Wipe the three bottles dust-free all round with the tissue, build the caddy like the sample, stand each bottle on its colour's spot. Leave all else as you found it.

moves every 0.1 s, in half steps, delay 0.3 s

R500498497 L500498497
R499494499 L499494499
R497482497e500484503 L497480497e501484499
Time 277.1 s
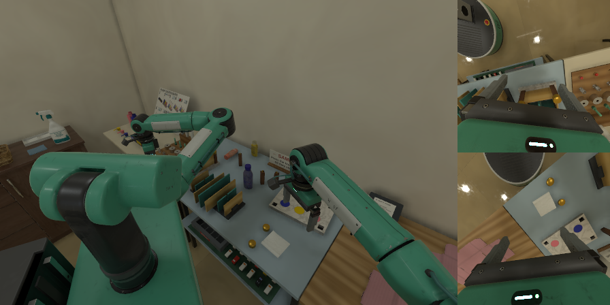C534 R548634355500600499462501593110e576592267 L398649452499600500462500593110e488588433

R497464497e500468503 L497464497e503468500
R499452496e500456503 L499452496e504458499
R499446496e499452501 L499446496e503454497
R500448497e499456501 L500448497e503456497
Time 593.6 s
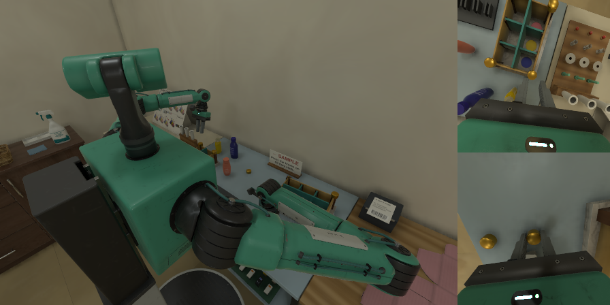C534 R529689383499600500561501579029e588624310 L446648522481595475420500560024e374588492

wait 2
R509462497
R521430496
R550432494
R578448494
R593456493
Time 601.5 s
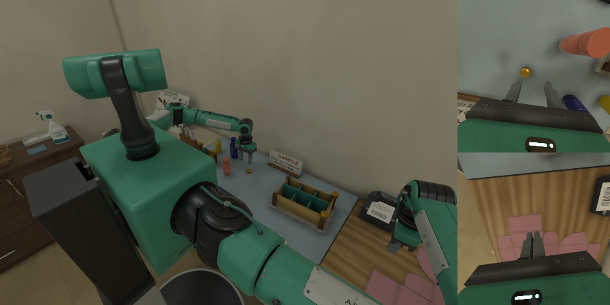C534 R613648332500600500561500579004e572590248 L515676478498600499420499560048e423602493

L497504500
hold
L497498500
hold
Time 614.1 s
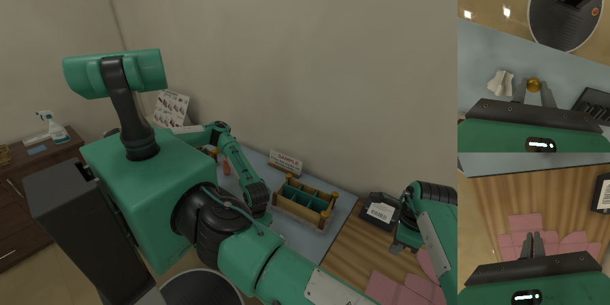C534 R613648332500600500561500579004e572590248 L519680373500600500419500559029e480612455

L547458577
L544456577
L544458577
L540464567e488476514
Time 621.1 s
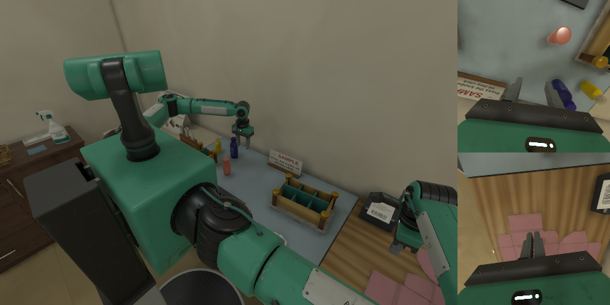C534 R613648332500600500561500579004e572590248 L509654488500600500418500558049e416591495

L466498572
L477502548
L487504524
L496504507
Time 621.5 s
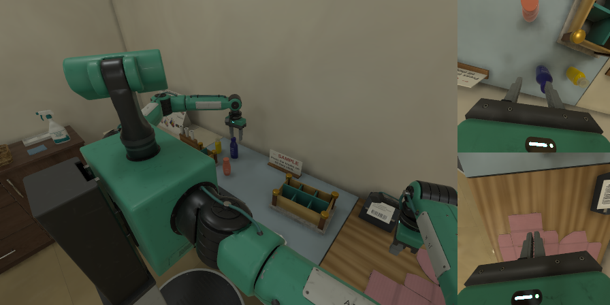C534 R613648332500600500561500579004e572590248 L500652508500600500418500558049e408590496

L499502499
hold
hold
L494518500e506502500
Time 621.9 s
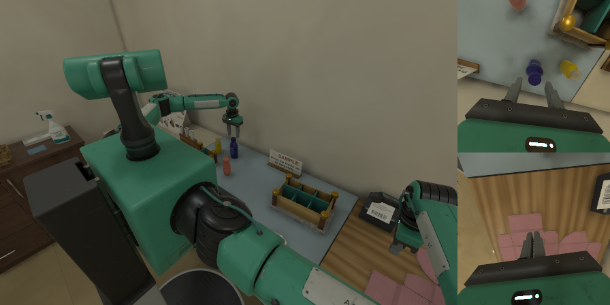C534 R613648332500600500561500579004e572590248 L497653515500600500418500558049e406591496

L494536500
L494532500
L496520499
L497508500
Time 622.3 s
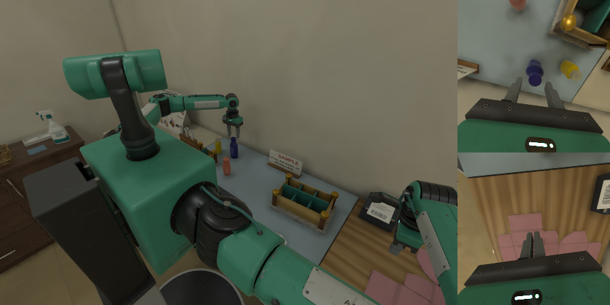C534 R613648332500600500561500579004e572590248 L497655515500600500418500558049e406591496

hold
L497500500
L496500499500500500460
L497500500500500500460
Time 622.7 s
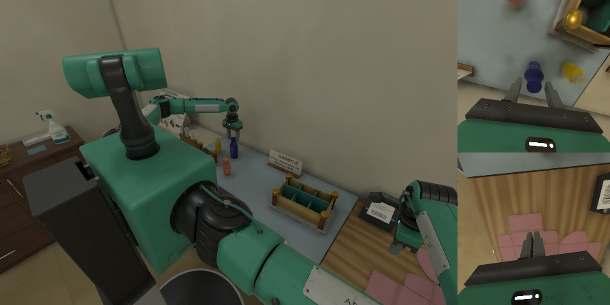C534 R613648332500600500561500579004e572590248 L497660515500600500418500558049e406593496

L497498500501500499460
L499498499500500497470
hold
L497498500500500500500
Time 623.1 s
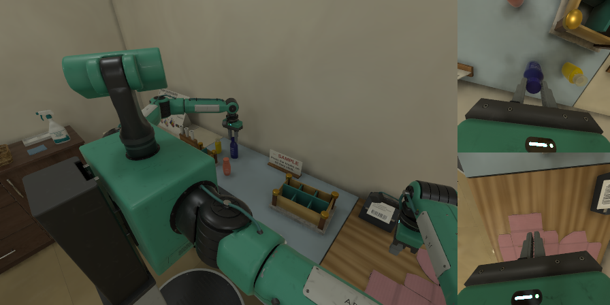C534 R613648332500600500561500579004e572590248 L496660515500600500418500558030e406593496

hold
hold
L507472482
L519450459
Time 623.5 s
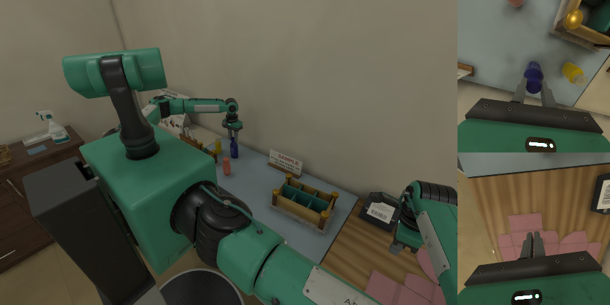C534 R613648332500600500561500579004e572590248 L496660515500600500418500558030e405593496

L532452435
L542468420e541484499
L548476412e550486497
L547476413e555490494
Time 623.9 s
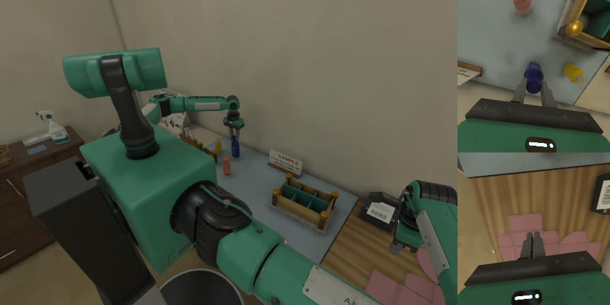C534 R613648332500600500561500579004e572590248 L500654510500600500418500558030e406592496

L545476412e554492492
L545478412e560492490
L547478413e562490487
L547476413500498500500
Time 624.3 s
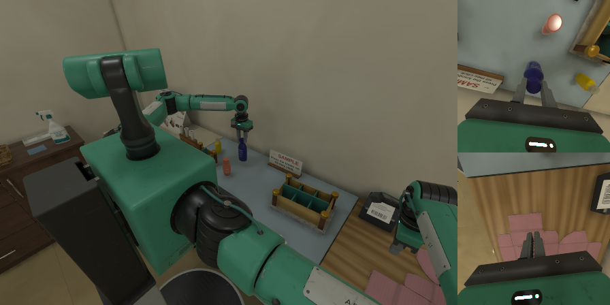C534 R613648332500600500561500579004e572590248 L511649490500600500418500558030e416588495

L545476412
L545478412
L545478414
L547476413499500499500e571488470
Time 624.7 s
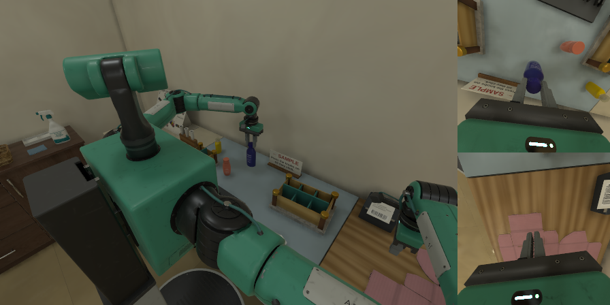C534 R613648332500600500561500579004e572590248 L522644471500600500418500557030e429586493

L545476412e568482467
L545476412e571482462
L547478413
L547476413
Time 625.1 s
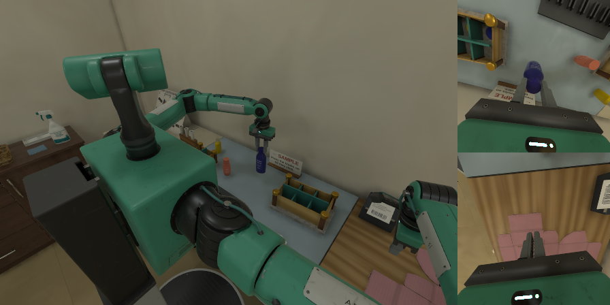C534 R613648332500600500561500579004e572590248 L533639451500600500418500557030e444584487

L544476413
L544476413
L541478421
L535482433e552486450
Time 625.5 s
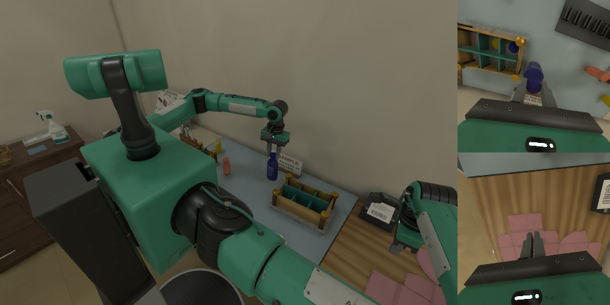C534 R613648332500600500561500579004e572590248 L544634432500600500418500557030e460581478

L525488451
L515494466
L507500482
L500504494
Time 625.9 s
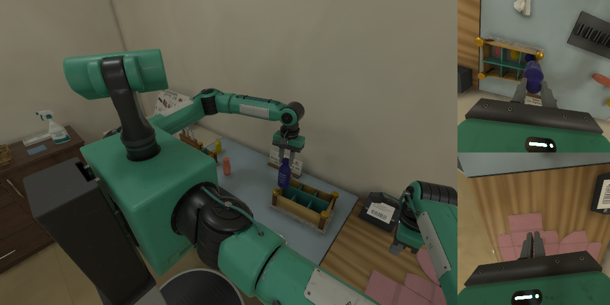C534 R613648332500600500561500579004e572590248 L553631416500600500418500557030e473578467

L497504500500498500500
hold
hold
L496498499
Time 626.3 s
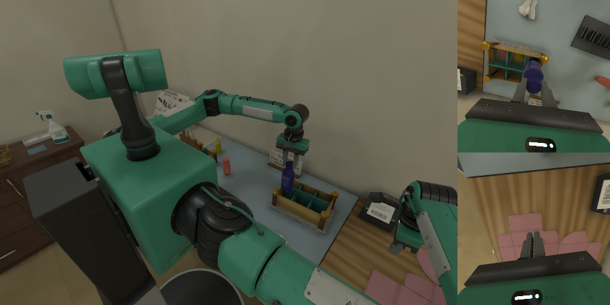C534 R613648332500600500561500579004e572590248 L555631412500600500418500557030e476578463

hold
hold
L499518501501496499500
L500542500503494497500
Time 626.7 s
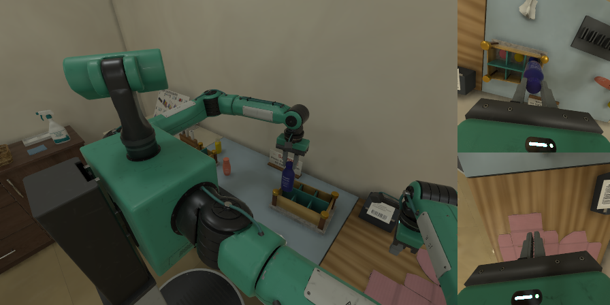C534 R613648332500600500561500579004e572590248 L555632412500600500417500556030e476578463

L500558497500496497500
L499566499
L497570500e507538496
L497564500e507530496
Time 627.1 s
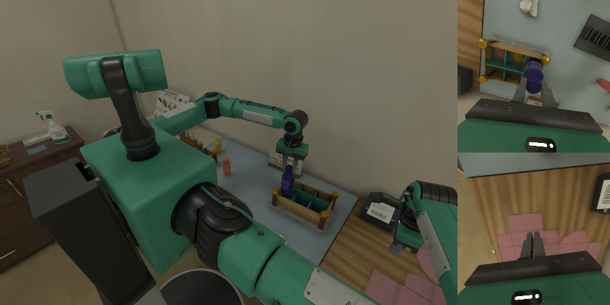C534 R613648332500600500561500579004e572590248 L555638412501600501416500554030e477581463

L497546500
L497528500
L497510500
hold
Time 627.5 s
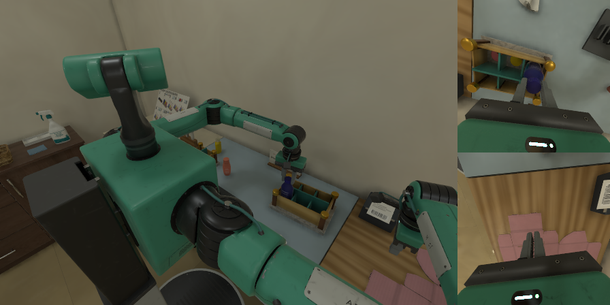C534 R613648332500600500561500579004e572590248 L555653412501600501416501554030e477589463

hold
hold
L497502500500500500520
hold
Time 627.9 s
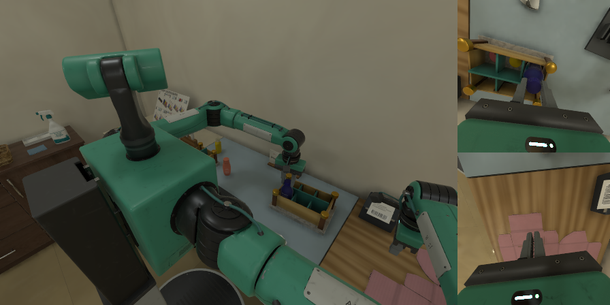C534 R613648332500600500561500579004e572590248 L555655412501600501416501554030e477591463

hold
hold
R496476501 L491478503
R493442504 L484448510
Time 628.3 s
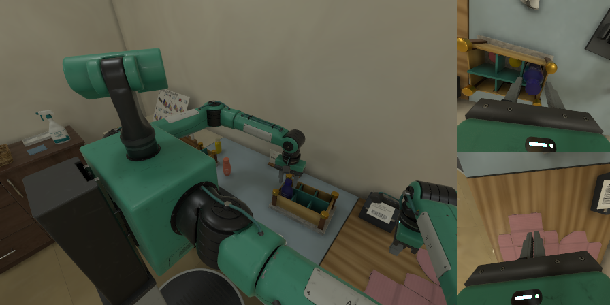C534 R613648332500600500561500579004e572590248 L555656412501600501416500554050e477591463

R477436519500496500500 L467442529
R455462543500494500500 L441468554
R438490566500492500540 L424490571e430492563
R431502575500490500540 L418498577e420494564
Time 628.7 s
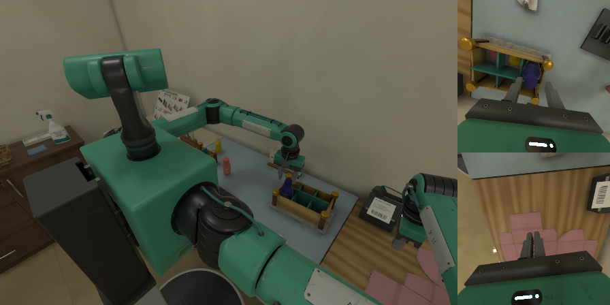C534 R612640333500600500561500579004e572590248 L553649414501600501416501554050e476588465

R429506577500490500540 L418496574e417494558
R428508575500492500521e537510561 L418496571
R428508575500490500500e537506567 L420496572
R427506577500490500500 L420496575
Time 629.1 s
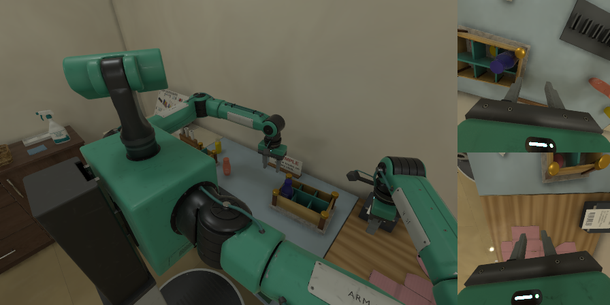C534 R599638348500600500555500583042e577591255 L537647429502600501416501554050e461586478

R425508578500490500500 L420498575
R427508577500490500500 L420498575
R427508577501490501500 L418498574
R427508577501490501500 L418498574
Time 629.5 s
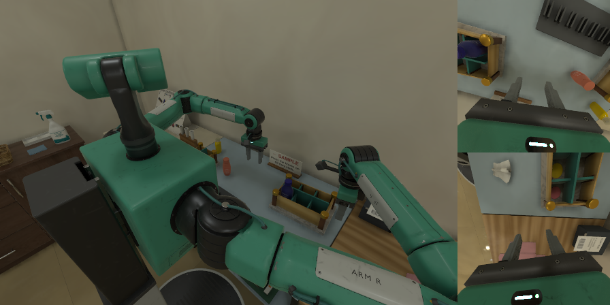C534 R584641364500600500549500587052e585593269 L520646445502600501416501554050e440585489

R427508577500490500500e521510602 L418496574e404498513
R429508577500490500500 L418496574e402496508
R429508577500490500500 L421498574e405498503
R427508577500490500500 L421498574
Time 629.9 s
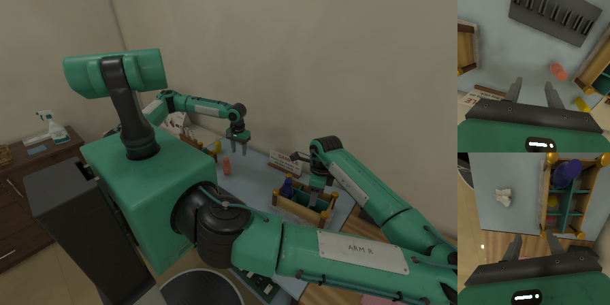C534 R568643382500600500542500591052e591597289 L502646462502600501416501554050e417586495

R429508577501490501500 L421496574
R429508577501492501500 L420496572
R428508575500492500500 L420498572
R428508575501490499500 L420498572e424498482
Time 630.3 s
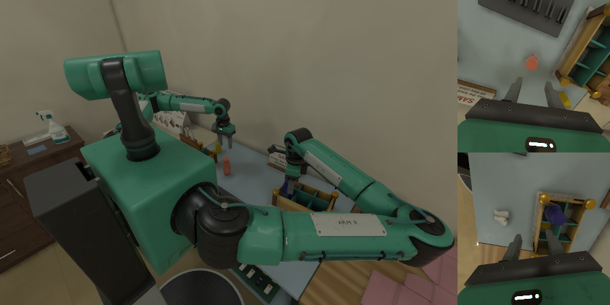C534 R552645399500600499535501594052e593600313 L485646479502600500416501554050e395586496

R430508574503490500500 L422496572
R431508572501490501500 L422496572
R432508574500490500500 L421496571
R431508575501490499500 L422496572
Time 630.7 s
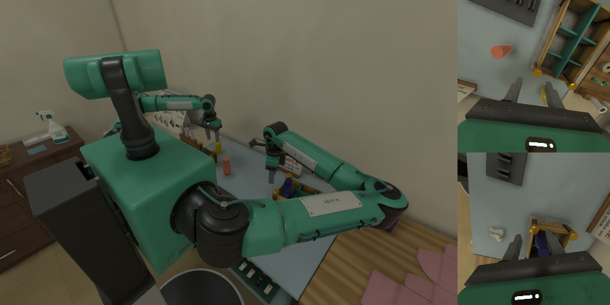C534 R536647416500600500529500596052e590602337 L467645495502600500416501554050e375587492

R430508574503490500500 L430504565
R431508572501490501500 L443518553
R432508574501490501500 L463520533501500501500
R432508574501490501500 L484510512
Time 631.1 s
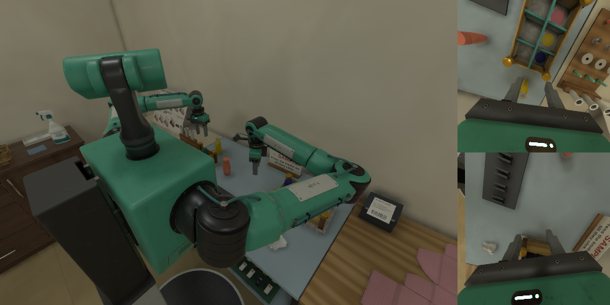C534 R521649433501600499521500598052e580604359 L450645512502600500416501554050e360588487

R432508574501490499500
R430508574501490499500
R428506575503490500500
R431506575501490501500
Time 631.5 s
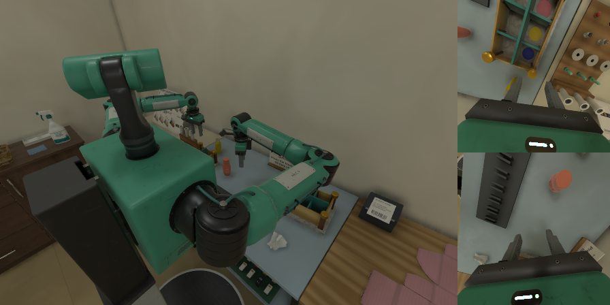C534 R505652450500600499514501599052e567604377 L443649518501600501416501554050e355589484

R442512561501492501500
R464520538503496500500
R484520518503498500500
R496512504
